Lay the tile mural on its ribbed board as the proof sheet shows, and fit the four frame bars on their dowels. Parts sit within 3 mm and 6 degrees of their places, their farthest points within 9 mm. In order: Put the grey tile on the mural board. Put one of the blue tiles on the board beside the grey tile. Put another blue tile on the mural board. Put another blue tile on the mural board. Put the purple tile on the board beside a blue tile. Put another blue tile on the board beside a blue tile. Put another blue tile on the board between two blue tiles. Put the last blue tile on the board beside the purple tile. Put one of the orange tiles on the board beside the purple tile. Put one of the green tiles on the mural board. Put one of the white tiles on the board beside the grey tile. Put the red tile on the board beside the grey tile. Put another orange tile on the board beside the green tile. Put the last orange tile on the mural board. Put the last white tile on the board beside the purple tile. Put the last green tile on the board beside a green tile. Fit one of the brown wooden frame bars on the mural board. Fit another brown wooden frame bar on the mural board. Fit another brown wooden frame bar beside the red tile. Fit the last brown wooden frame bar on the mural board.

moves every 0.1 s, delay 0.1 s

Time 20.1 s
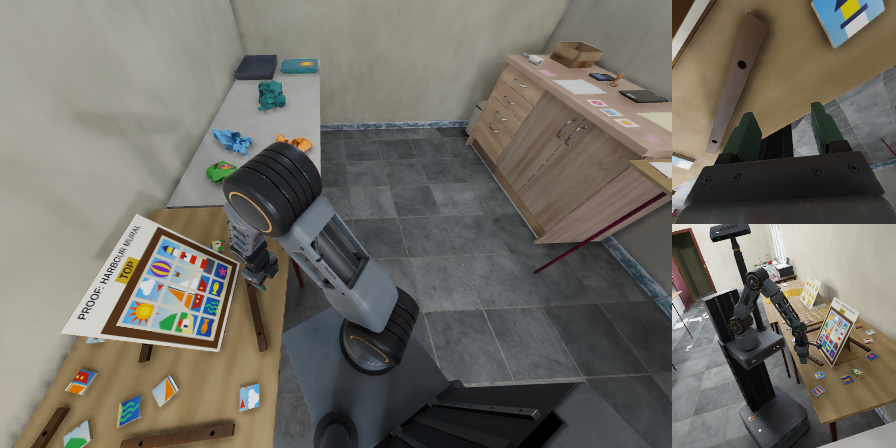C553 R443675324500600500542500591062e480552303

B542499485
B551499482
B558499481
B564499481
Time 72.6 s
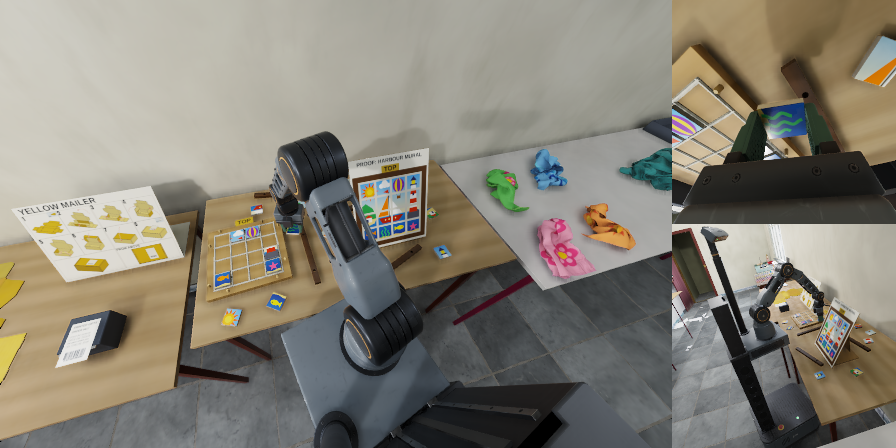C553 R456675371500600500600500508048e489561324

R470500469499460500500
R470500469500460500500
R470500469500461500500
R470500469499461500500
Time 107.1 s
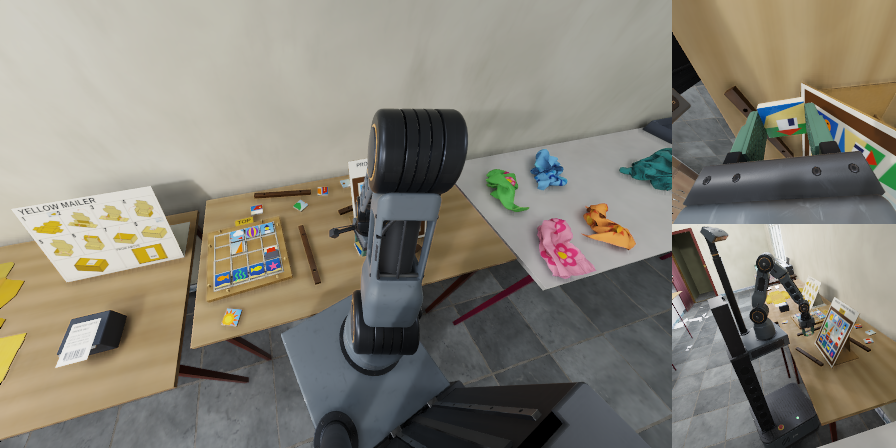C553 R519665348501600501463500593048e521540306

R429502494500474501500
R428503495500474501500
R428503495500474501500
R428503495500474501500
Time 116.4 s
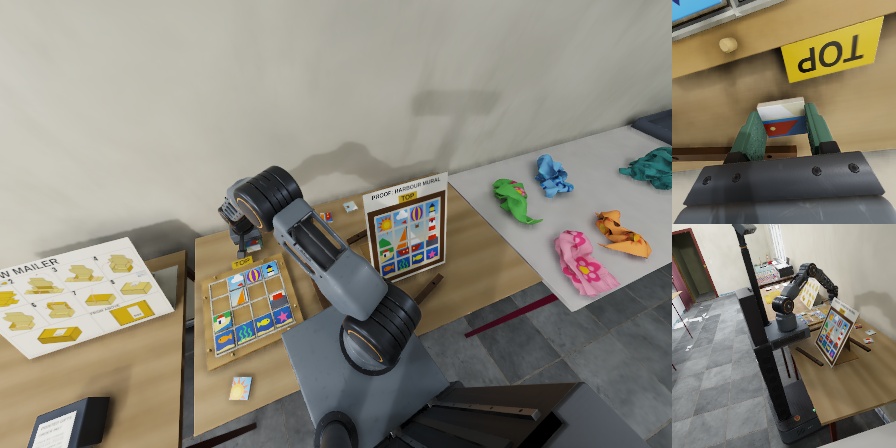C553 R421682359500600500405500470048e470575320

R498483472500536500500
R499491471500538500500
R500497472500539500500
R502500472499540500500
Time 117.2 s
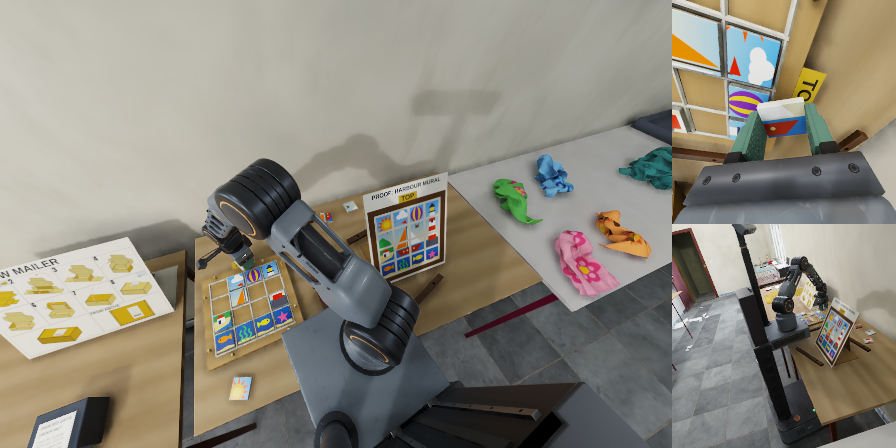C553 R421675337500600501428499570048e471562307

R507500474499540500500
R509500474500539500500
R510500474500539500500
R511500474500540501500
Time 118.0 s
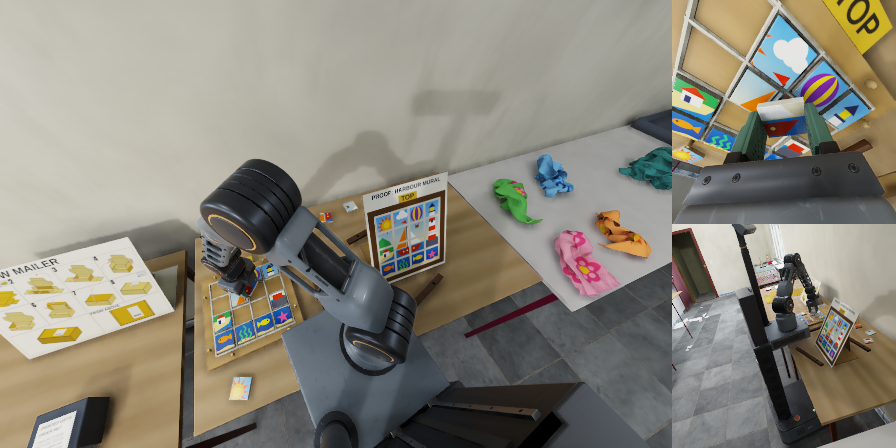C553 R430675314500600500542500591048e475554296

R516503476500539500500
R517505478500536500500
R516506482500532500500
R511505488500523501500
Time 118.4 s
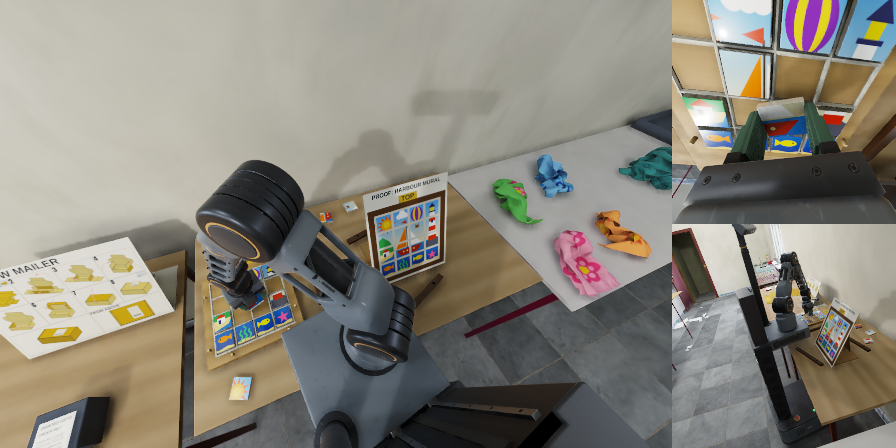C553 R437676305500600500580500560048e476552292

R505504493499513501500
R502502497499505500500
hold
hold
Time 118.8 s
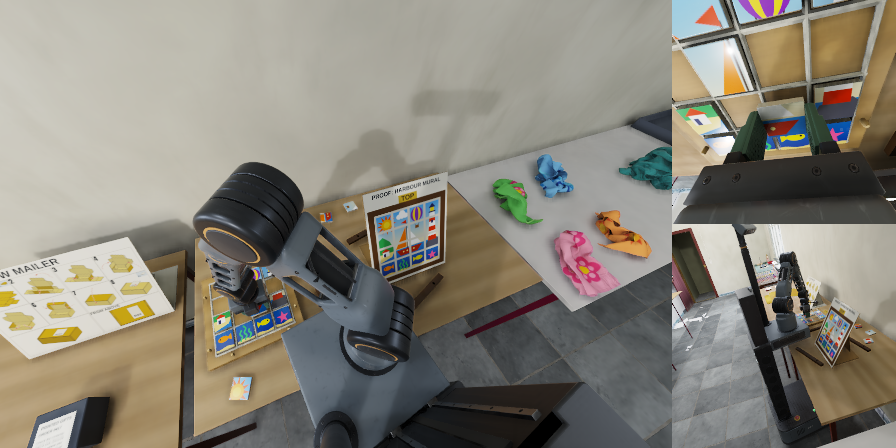C553 R440678302500600500591500540048e476552291

hold
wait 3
R502503503
R503507504
R503508503
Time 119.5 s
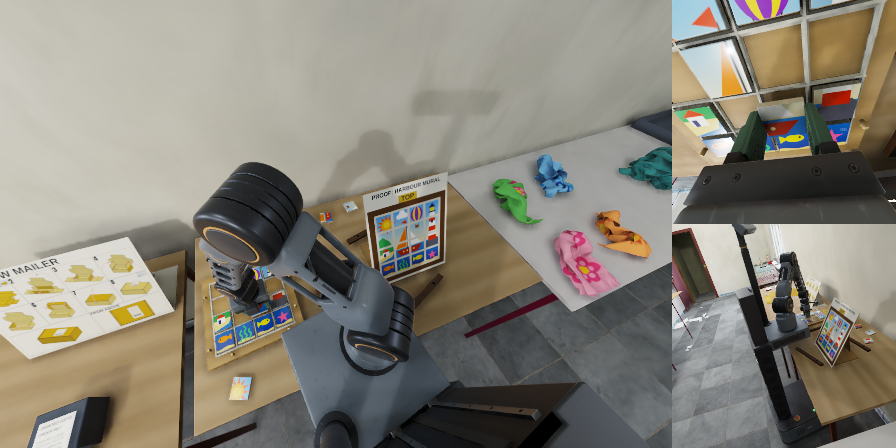C553 R440679302500600500591500541048e476552291

R501506501
R500504500
R500502500500500500510
R500501500500500500506
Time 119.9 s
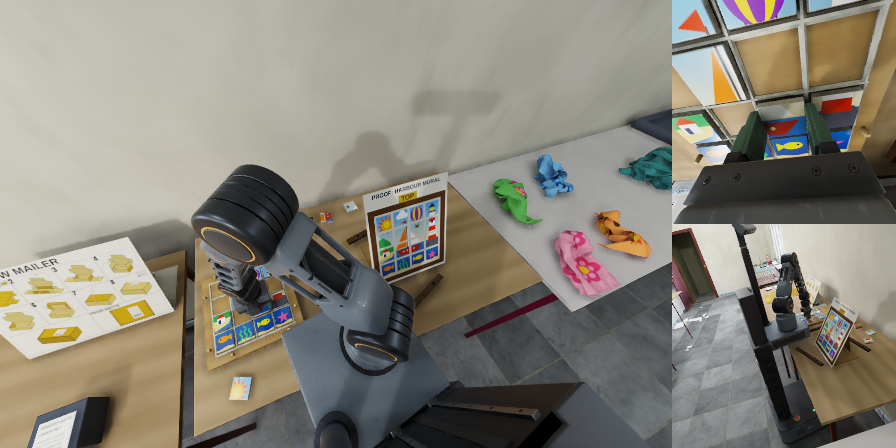C553 R441681303500600500591500541048e474554292

hold
hold
hold
hold
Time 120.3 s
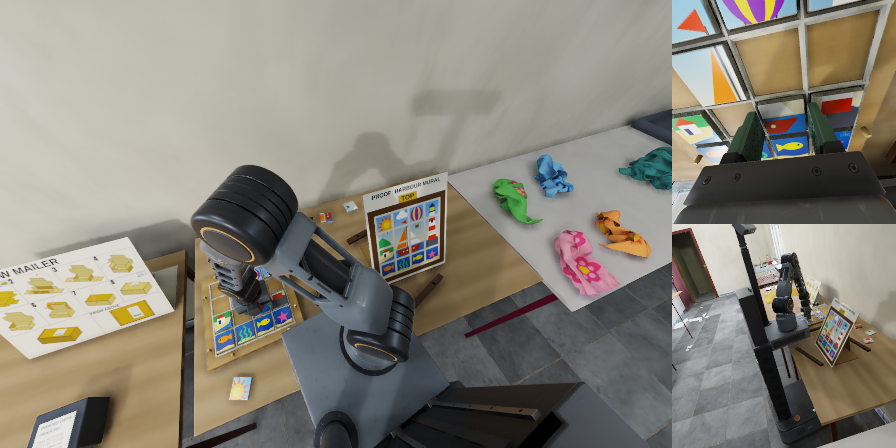C553 R441682303500600500591500541054e474554293

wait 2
R501497502
R504494506
R513491518500502500500
R523489531500504500508
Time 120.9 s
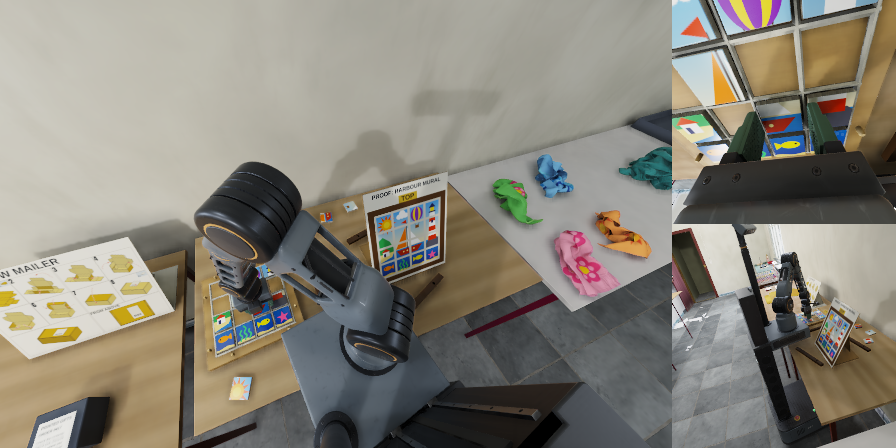C553 R442680305500600500591500540054e475553293

R532490545500505500500
R539493553500505500500
R542496557501506500500
R543499557501506499500
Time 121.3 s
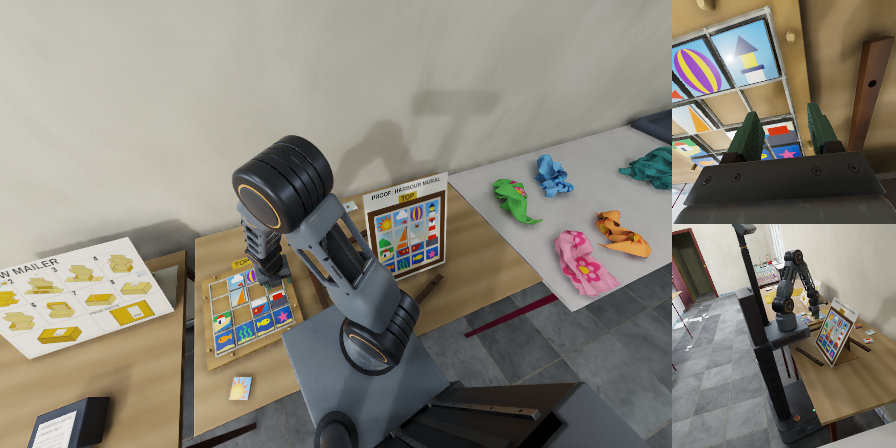C553 R458676327499600500595501532062e487549305

R543500557500506499500
R543500557500505499500
R544500557501505499500
R546500555501505499500
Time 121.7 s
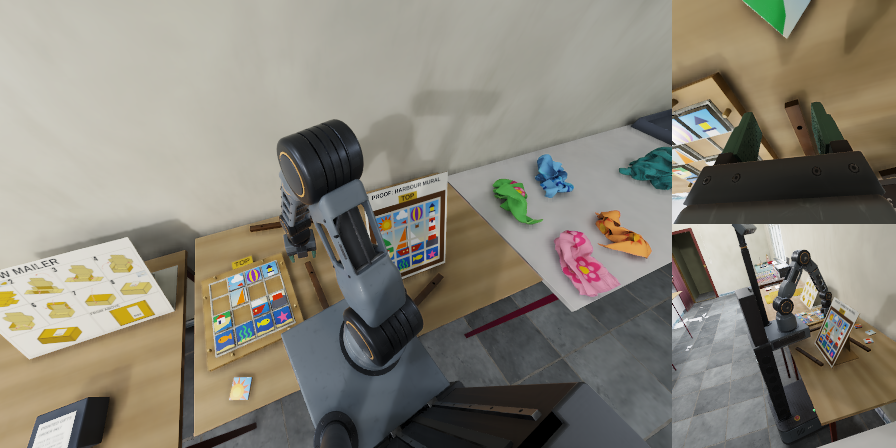C553 R473676348500600499597501526062e495550315

R547500554501505500500
R549500553500505500500
R551500551500505499500
R552500549501504499500
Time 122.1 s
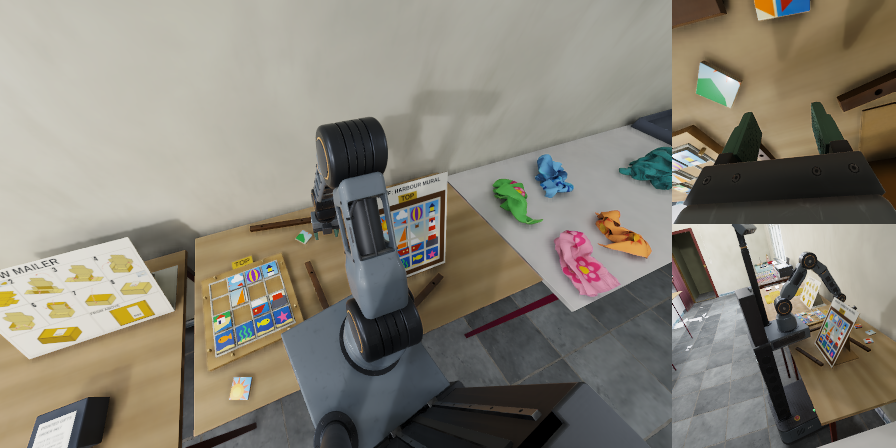C553 R493676371499600499598501518062e506554326

R554500547501504499500
R556501544500504499500
R558503542500504499500
R559505539500504499500
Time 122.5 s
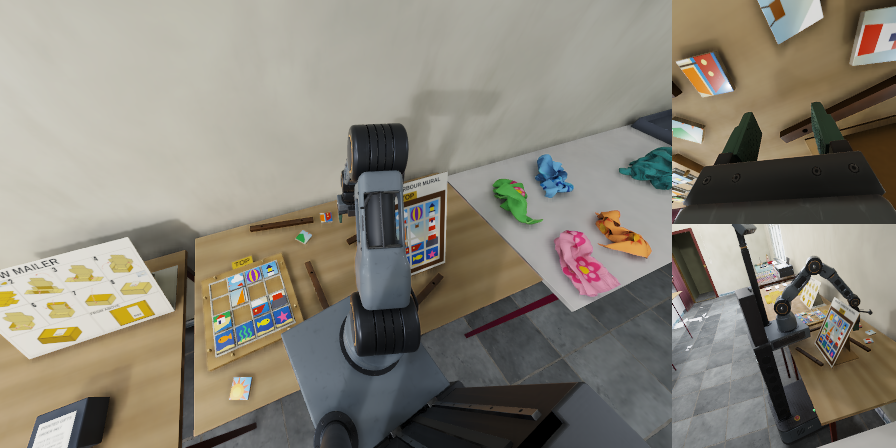C553 R515676391499600499599501512062e518560335

R557507534501503499500
R550508528501502500500
R535507519500502500500
R519506511
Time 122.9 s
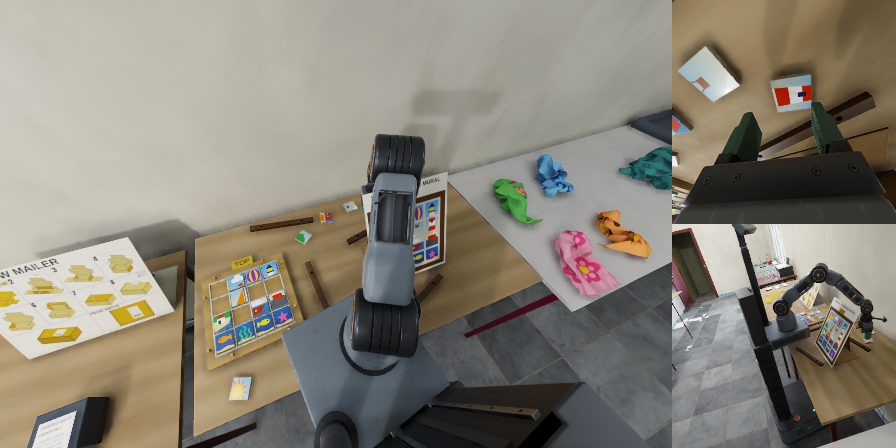C553 R537679404499600500600501508062e530570342

R507504505
hold
R500500500
hold
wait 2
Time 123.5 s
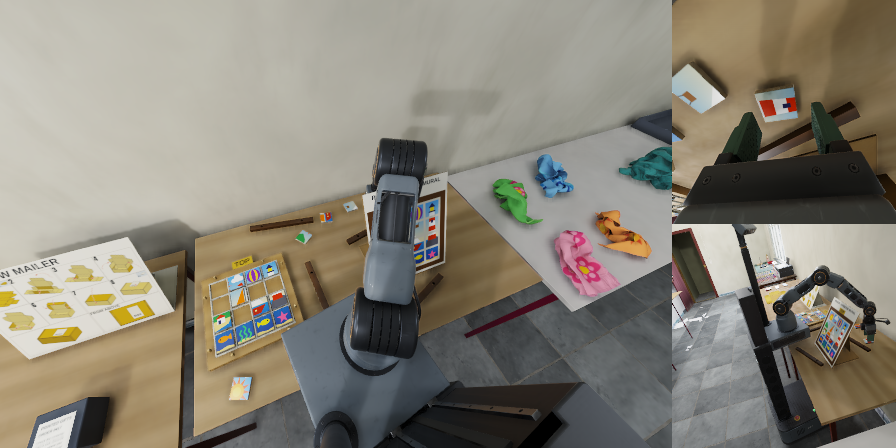C553 R541680406500600500600500507062e532573344

hold
hold
R499500500
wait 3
R497508501
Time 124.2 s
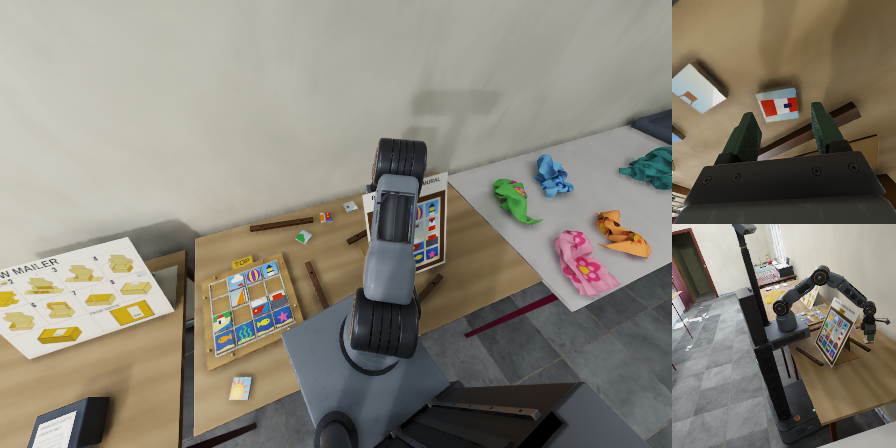C553 R540680406500600500600500507062e532573344

R493515502500501500500
R494517502
R498513501501500500481
R500508500
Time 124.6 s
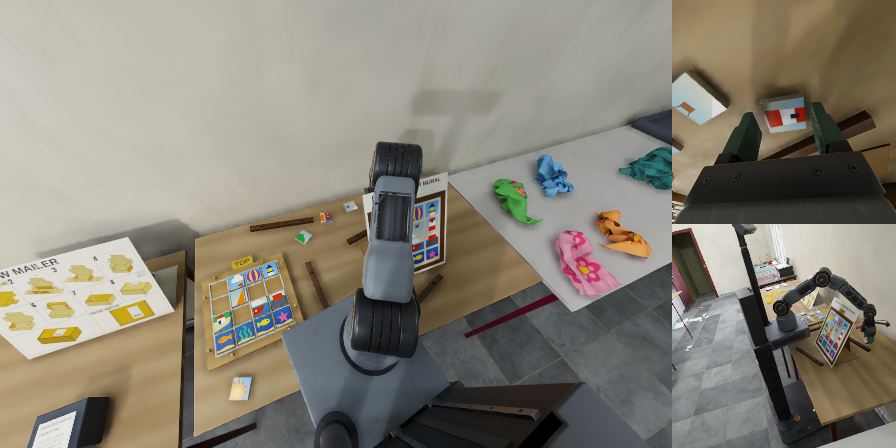C553 R538686407500600500600500507062e532576346

R500504500500500500500
hold
hold
hold
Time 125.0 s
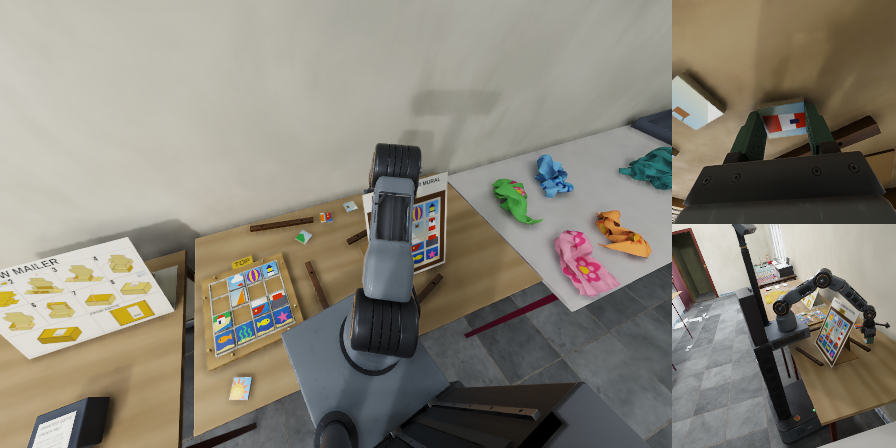C553 R538688407500600500600500507049e531578346

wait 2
R498494499500499500500
R494486497500497500500
R482477490500491500500
R468474482500484500500
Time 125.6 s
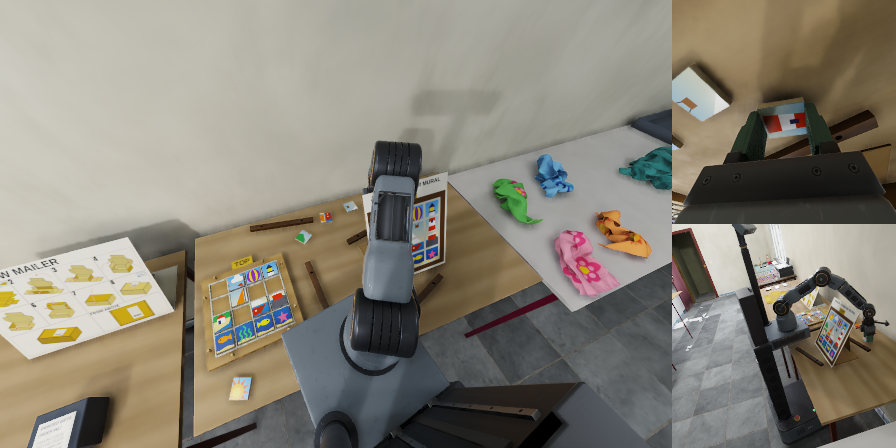C553 R536684406500600500599500510048e531576345

R455476473500478500500
R447482467499473500500
R444490463499470500500
R443497461500470500500
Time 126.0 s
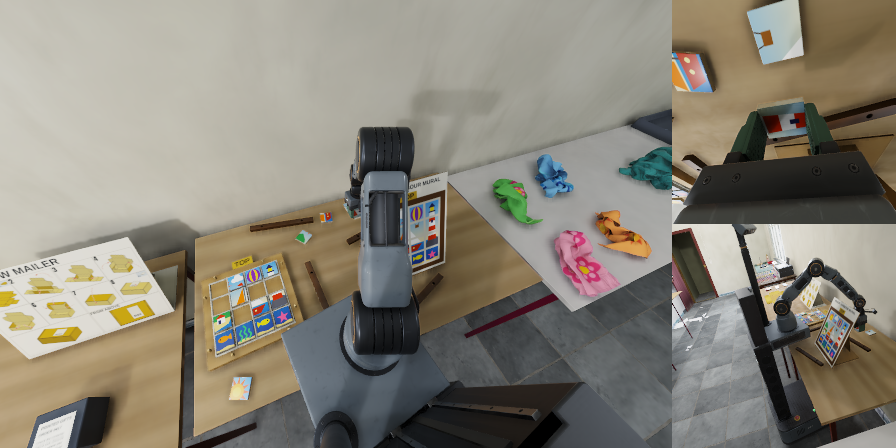C553 R517675394500600500590500543048e522563337

R444500459500470500500
R446501458499470500500
R447501457499470501500
R448500455499469501500
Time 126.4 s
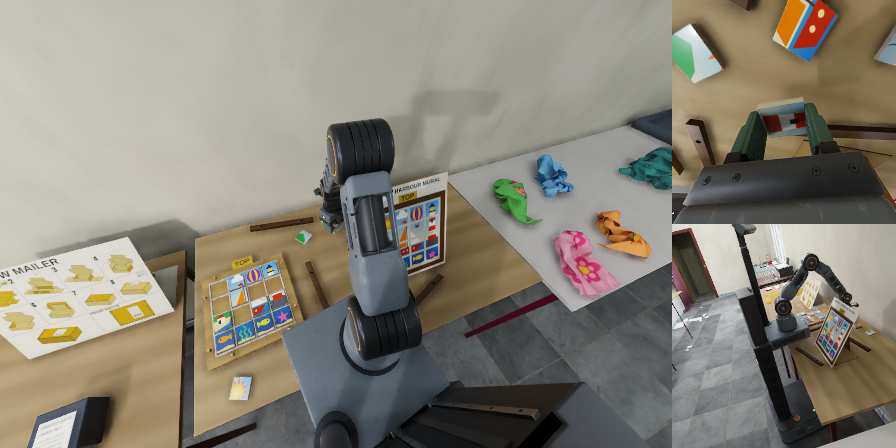C553 R494675376501600500563499578048e510556329

R449500453500469500500
R451500452500470500500
R452500451499470501500
R453500450499470501500
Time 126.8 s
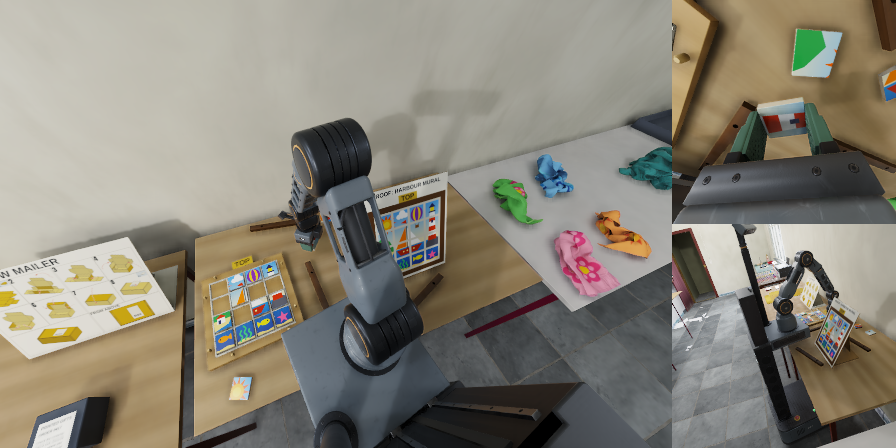C553 R474674356501600501524499597048e498552319

R455502448499470500500
R457504448500470500500
R460505451500472501500
R466506455499476501500
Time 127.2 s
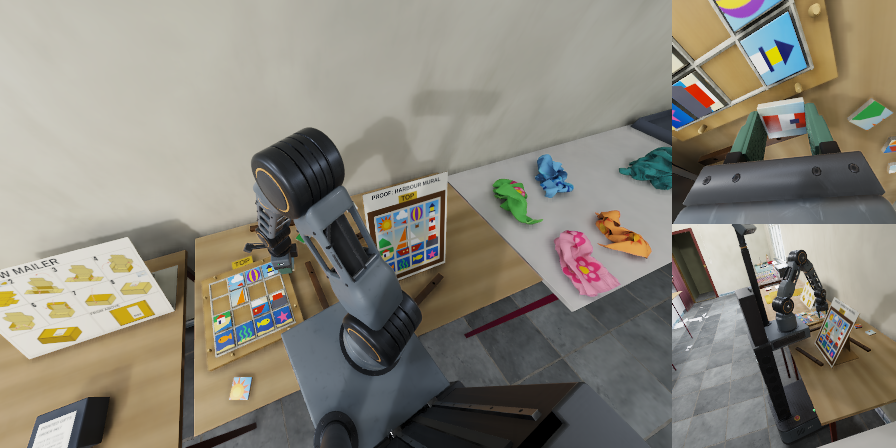C553 R456675334501600501480499598048e488550309

R477505469499483500500
R487504483499490500500
R494503494
R498501498
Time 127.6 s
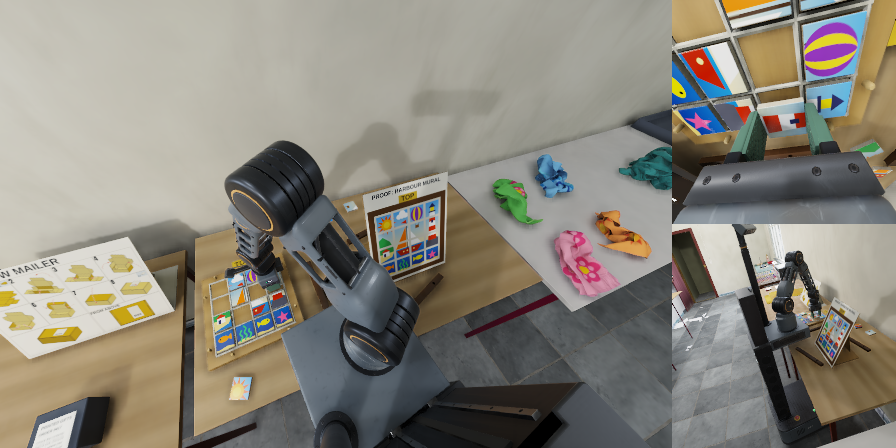C553 R447678322500600500459500591048e481552302

hold
hold
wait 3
R501504500
R501507499
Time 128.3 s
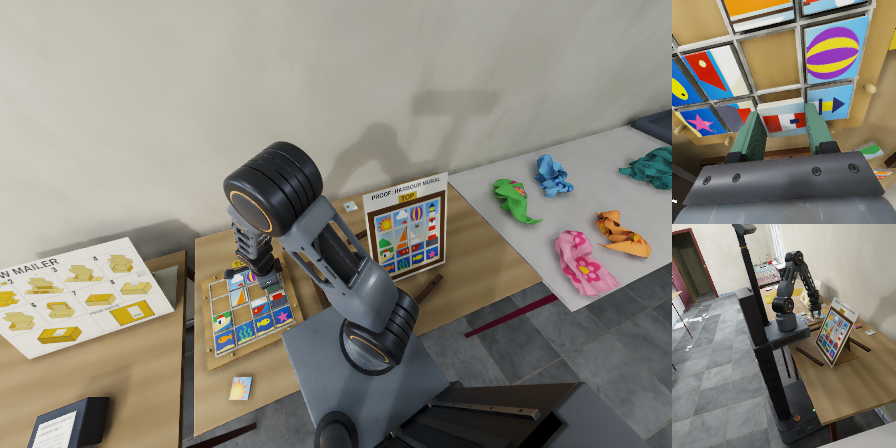C553 R447678322500600500459500591048e480552302

R501508500
R501507500
R500505500
R500503500501501500510
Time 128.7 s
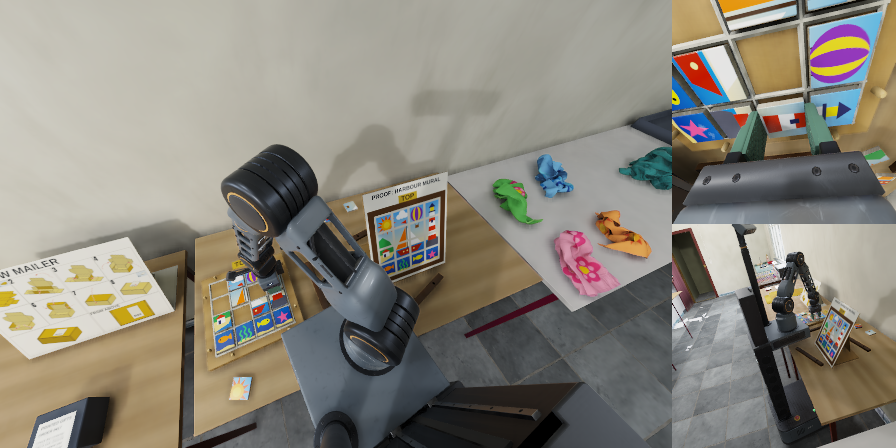C553 R448681322500600500459500591048e479554303

R500501500501501500505
R500500500500500500500
R500500500
hold
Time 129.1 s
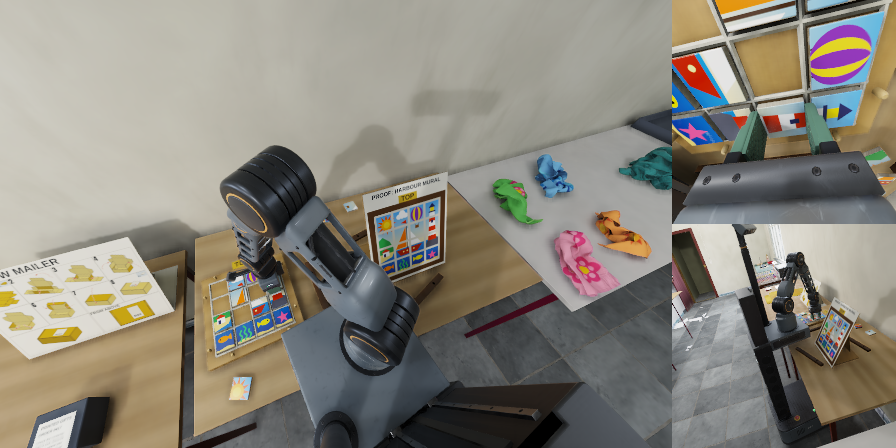C553 R447682322500600500460500592051e478554303

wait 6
R501500500
hold
hold
hold
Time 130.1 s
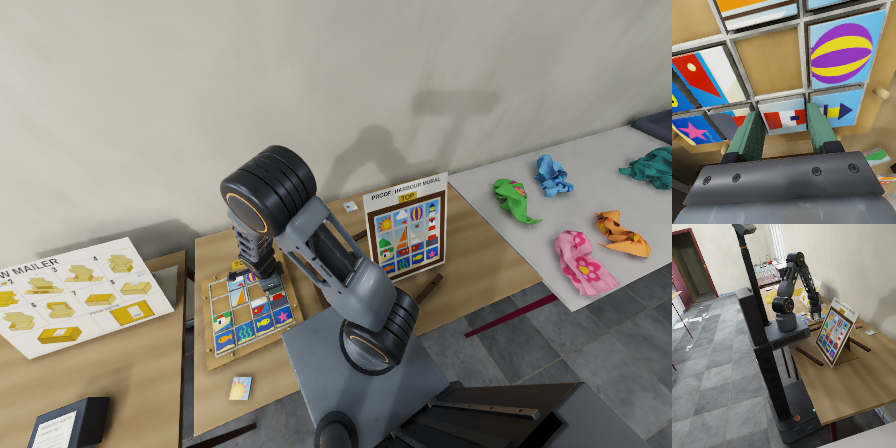C553 R448682322500600500460500592053e478554303

R501497502
R503494506
R511491519500502500500
R519489534500504500509
R527490549500505500500
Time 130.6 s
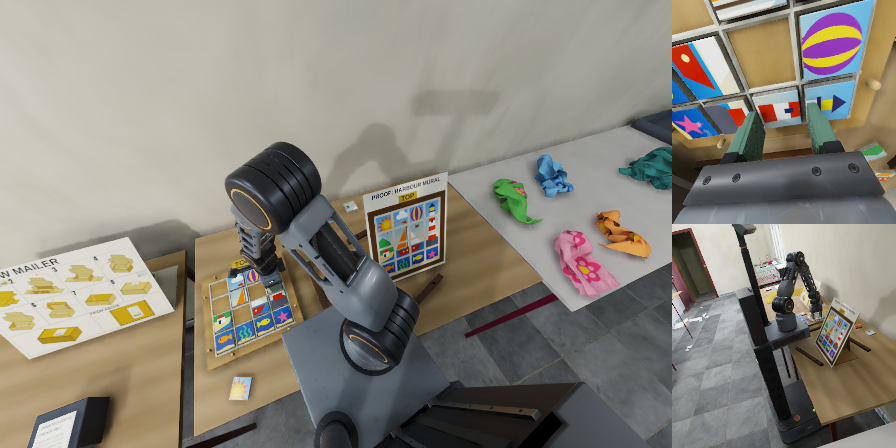C553 R450679325500600500461500592053e481553305

R532493558500505500500
R535496562500506500500
R536498563500506500500
R535500563501506499500
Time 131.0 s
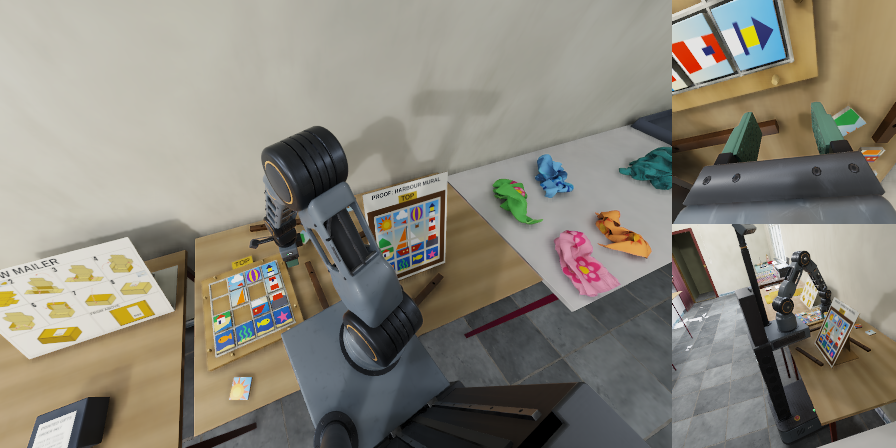C553 R462676348499600500468500595062e491553315

R535500564501506499500
R535502564500507499500
R535504563500507500500
R532507558501506500500
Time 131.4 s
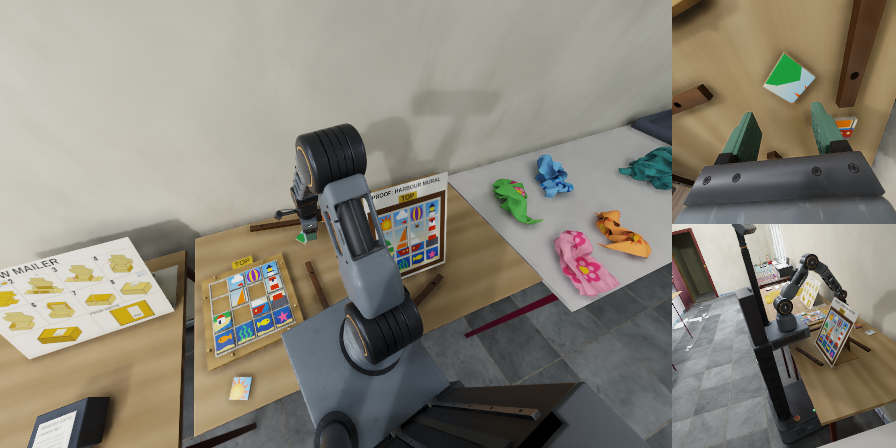C553 R476676375500600499477501597062e499559328

R528509551501505499500
R520508536
R511506520501502500500
R504503508501501500500
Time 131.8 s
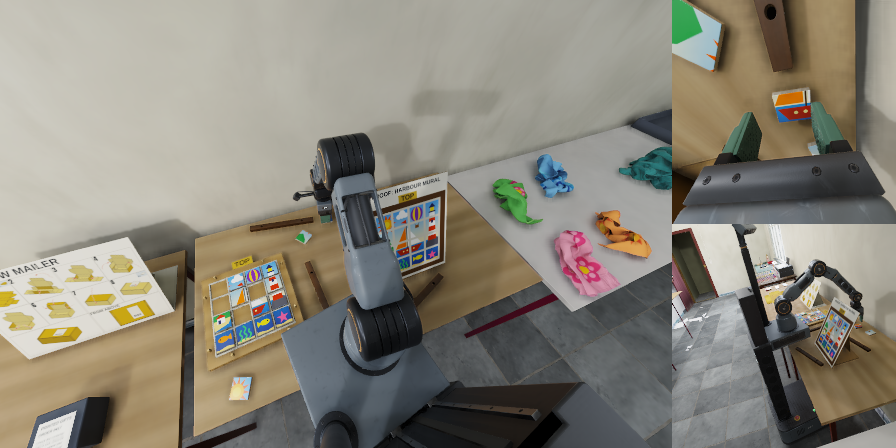C553 R488679396500600499484501599062e505569339

hold
hold
hold
hold
hold
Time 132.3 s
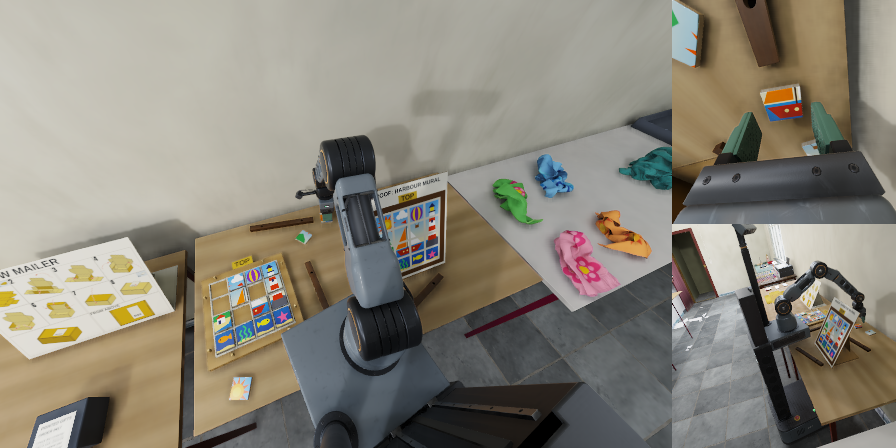C553 R489680398500600500484500599062e505570340

R498508500500501500500
R497515499
R498517499
R499514500500500500481
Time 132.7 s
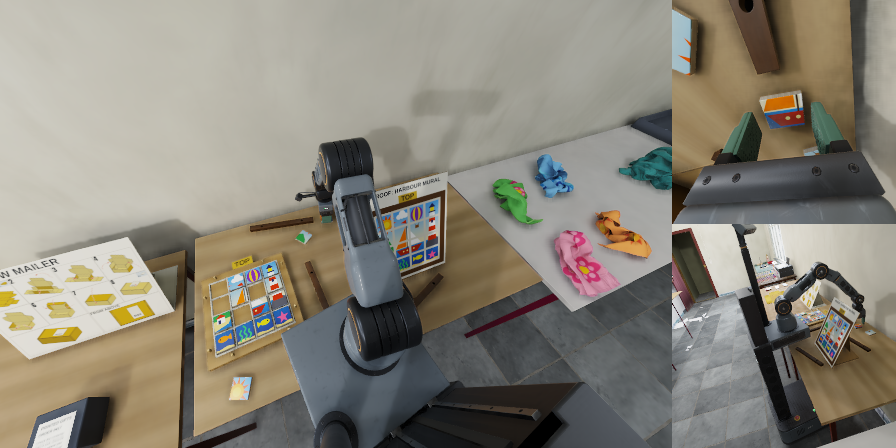C553 R488684398500600500485500599062e505572341

R500508500
R500504500
hold
hold
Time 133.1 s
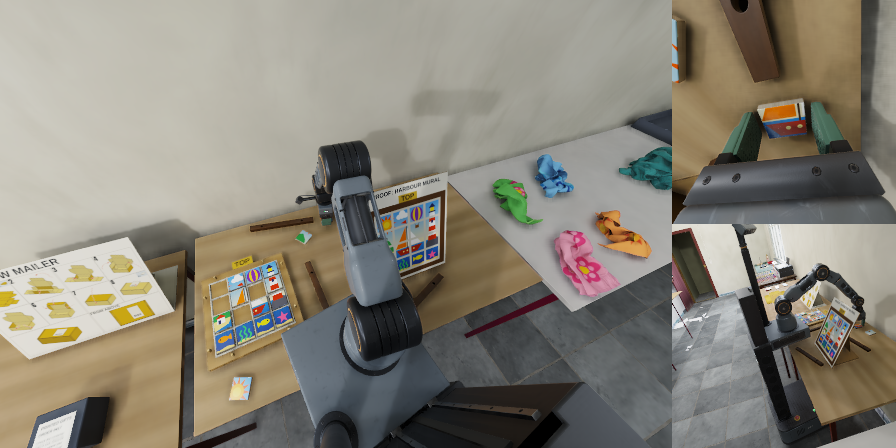C553 R488688398500600500485500599053e504575343

hold
hold
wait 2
R499494498500501500500
R496486494500502500500
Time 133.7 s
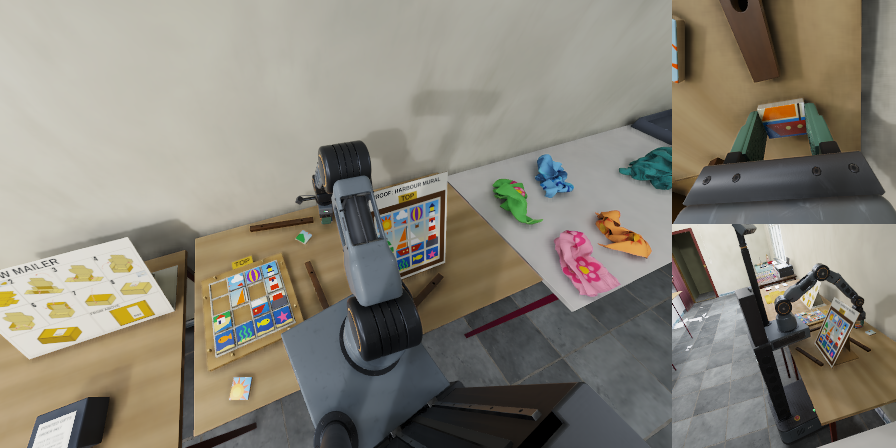C553 R488687398500600500486500599048e504575343

R488478481500507500500
R479474467500512500500
R470476453500517500500
R464483443500521500500
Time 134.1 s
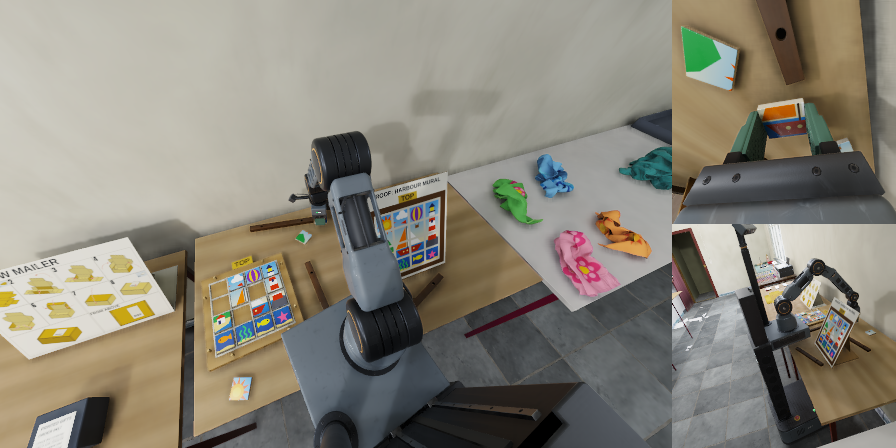C553 R482678388500600501498499600048e502566336

R462491439499523501500
R461497438499523501500
R461500438499523500500
R461501438500523500500
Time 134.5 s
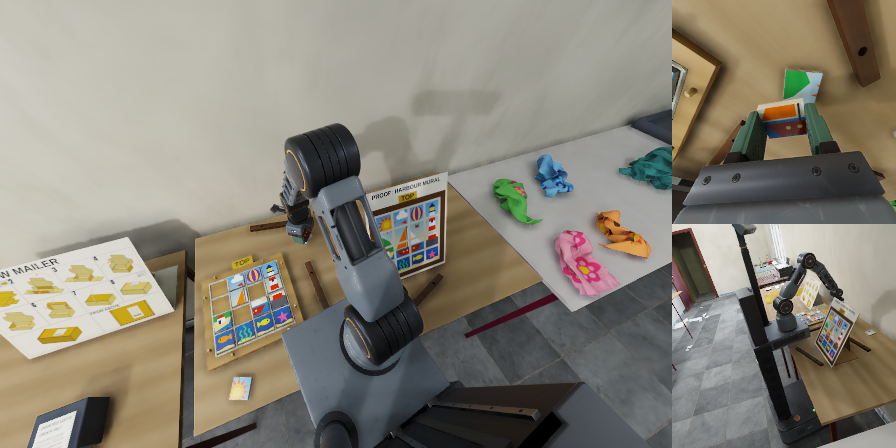C553 R466675362500600500531500595048e495556322

R461500438500523501500
R461500438499523501500
R461500439499523501500
R460501439499523501500
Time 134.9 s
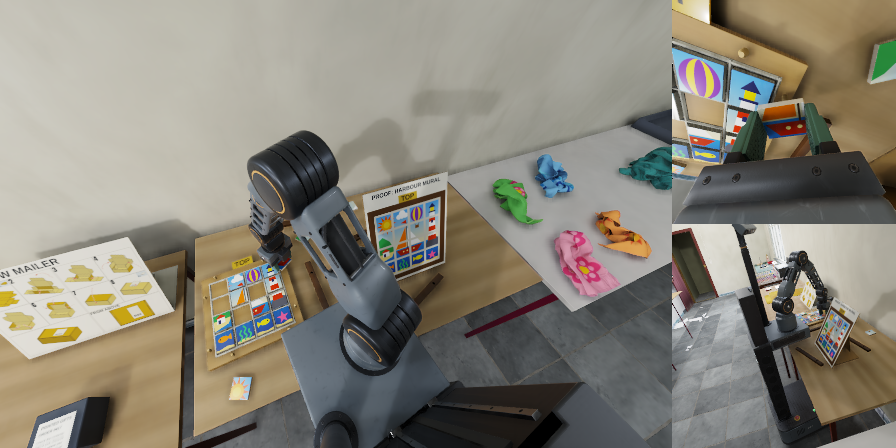C553 R450675336500600500561499579048e486552309

R460502438499523501500
R461503438499522500500
R464505443500521500500
R468506450500519501500
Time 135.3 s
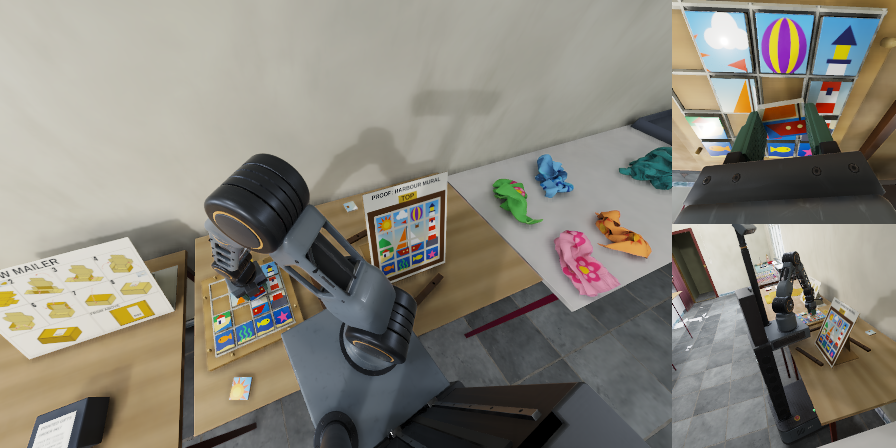C553 R435675310501600500583499556048e477552296

R478506465499513501500
R487504480499507501500
R495503492499503500500
R498501498
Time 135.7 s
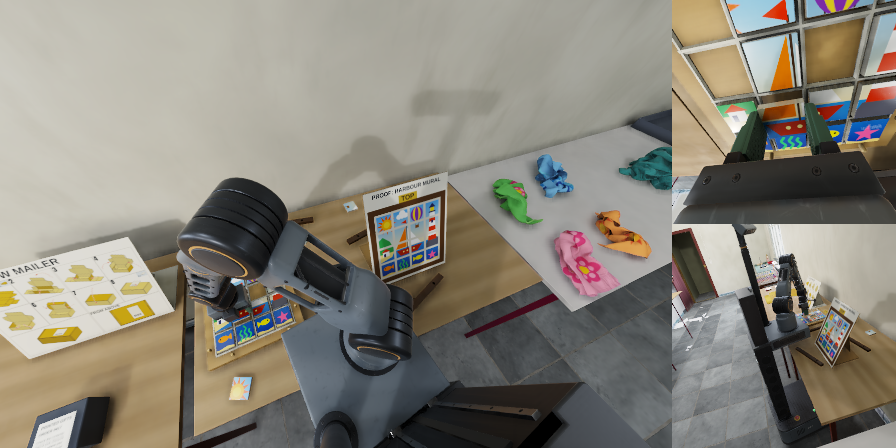C553 R427678297500600500591500541048e471555288

hold
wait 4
R501503501
R502506501500501500500
R502508501
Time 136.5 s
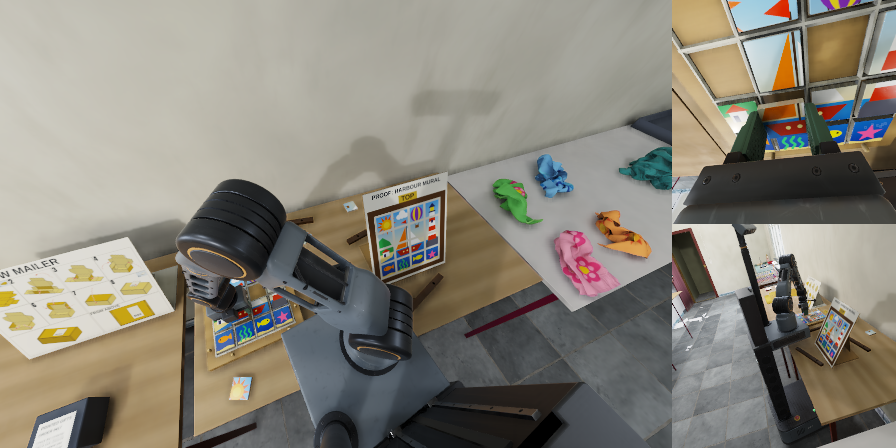C553 R427678297500600500591500541048e470556288

R501507500
R500505500
R500502500500500500510
R500501500500500500506
